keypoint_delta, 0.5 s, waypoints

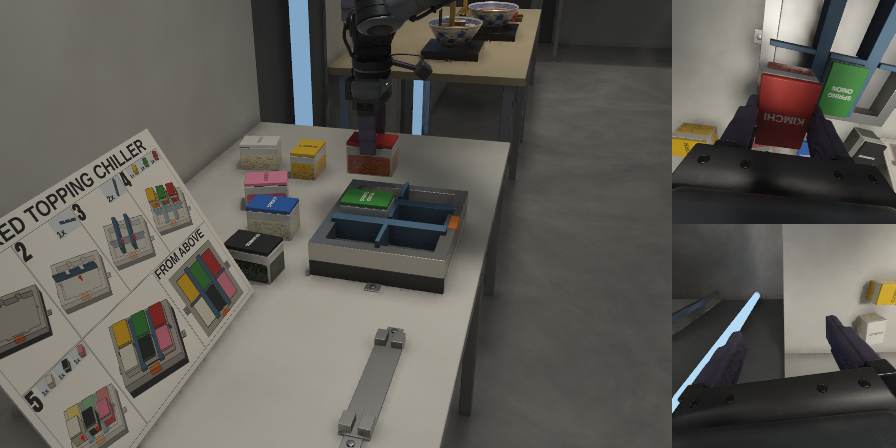R 27 298 1653, 0 100 0, -14 0 -99, 94. L 55 434 1138, 0 100 0, -29 0 -96, 56. Base. Camera 594, -1 47 88, 100 2 0

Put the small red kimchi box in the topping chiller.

R500500500499500501499500501 L511507490502500509496500490
